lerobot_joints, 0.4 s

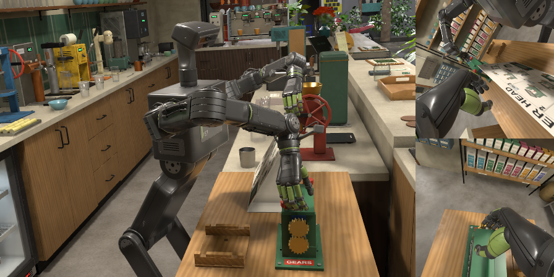R joints 113 32 -120 108 -99 86 -8, 500 -184 199, 33 23 -92, -1 -97 -24, 54, tips 15 12 124, 21 81 125, 4 82 125, -13 82 122, -26 86 109. L joints 112 97 -89 123 131 -82 -64, 302 313 321, 22 -6 -97, 3 100 -5, 25, tips 15 -27 124, 21 -67 126, 3 -67 125, -13 -67 121, -27 -69 109. Torso joints 450. Base. Camera 861 -1384 767, -47 84 -28, 88 47 -7
{"right_j1.pos": 112.5, "right_j2.pos": 32.3, "right_j3.pos": -120.3, "right_j4.pos": 108.1, "right_j5.pos": -99.5, "right_j6.pos": 85.8, "right_j7.pos": -7.7, "right_grip.pos": 57, "right_thumb_x.pos": 14.6, "right_thumb_y.pos": 12.0, "right_thumb_z.pos": 123.9, "right_index_x.pos": 20.9, "right_index_y.pos": 81.0, "right_index_z.pos": 125.3, "right_middle_x.pos": 3.9, "right_middle_y.pos": 81.5, "right_middle_z.pos": 125.1, "right_ring_x.pos": -12.6, "right_ring_y.pos": 81.8, "right_ring_z.pos": 121.6, "right_little_x.pos": -25.7, "right_little_y.pos": 85.6, "right_little_z.pos": 109.1, "left_j1.pos": 112.5, "left_j2.pos": 96.5, "left_j3.pos": -88.8, "left_j4.pos": 122.6, "left_j5.pos": 130.9, "left_j6.pos": -81.6, "left_j7.pos": -64.3, "left_grip.pos": 26, "left_thumb_x.pos": 14.8, "left_thumb_y.pos": -27.0, "left_thumb_z.pos": 124.2, "left_index_x.pos": 21.3, "left_index_y.pos": -66.7, "left_index_z.pos": 125.6, "left_middle_x.pos": 3.4, "left_middle_y.pos": -66.6, "left_middle_z.pos": 125.4, "left_ring_x.pos": -12.6, "left_ring_y.pos": -66.9, "left_ring_z.pos": 121.3, "left_little_x.pos": -27.4, "left_little_y.pos": -69.3, "left_little_z.pos": 109.5, "t1.pos": 449.5, "forward.pos": 0.0, "left.pos": 0.0, "turn_left.pos": 0.0}

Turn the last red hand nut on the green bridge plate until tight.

{"right_j1.pos": 115.0, "right_j2.pos": 33.5, "right_j3.pos": -120.3, "right_j4.pos": 122.8, "right_j5.pos": -98.6, "right_j6.pos": 88.3, "right_j7.pos": 4.6, "right_grip.pos": 57, "right_thumb_x.pos": 14.6, "right_thumb_y.pos": 12.0, "right_thumb_z.pos": 123.9, "right_index_x.pos": 21.0, "right_index_y.pos": 80.7, "right_index_z.pos": 125.4, "right_middle_x.pos": 3.8, "right_middle_y.pos": 81.6, "right_middle_z.pos": 125.1, "right_ring_x.pos": -12.3, "right_ring_y.pos": 81.1, "right_ring_z.pos": 121.6, "right_little_x.pos": -27.3, "right_little_y.pos": 83.6, "right_little_z.pos": 109.4, "left_j1.pos": 112.5, "left_j2.pos": 97.0, "left_j3.pos": -88.9, "left_j4.pos": 122.8, "left_j5.pos": 131.0, "left_j6.pos": -81.7, "left_j7.pos": -64.6, "left_grip.pos": 26, "left_thumb_x.pos": 14.8, "left_thumb_y.pos": -26.7, "left_thumb_z.pos": 124.2, "left_index_x.pos": 21.3, "left_index_y.pos": -67.0, "left_index_z.pos": 125.7, "left_middle_x.pos": 3.5, "left_middle_y.pos": -66.7, "left_middle_z.pos": 125.4, "left_ring_x.pos": -12.6, "left_ring_y.pos": -67.6, "left_ring_z.pos": 121.7, "left_little_x.pos": -27.7, "left_little_y.pos": -68.8, "left_little_z.pos": 109.5, "t1.pos": 450.3, "forward.pos": 0.2, "left.pos": -0.4, "turn_left.pos": -0.1}
